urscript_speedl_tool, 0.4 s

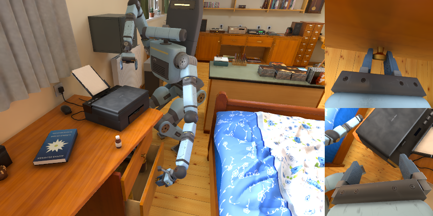R -235 428 1341, 16 69 -71, -94 -12 -32, 94. L -8 1019 833, -73 67 17, 22 0 97, 30. Camera 1102, 1 50 87, 100 -1 0

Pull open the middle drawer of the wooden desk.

speedl(in_tool([0.000, 0.000, 0.000, 0.00, 0.00, 0.00]), a=5) # right
rq_move(0) # right
speedl(in_tool([-0.118, 0.002, -0.134, 0.00, 0.00, 0.00]), a=5) # left
rq_move(255) # left
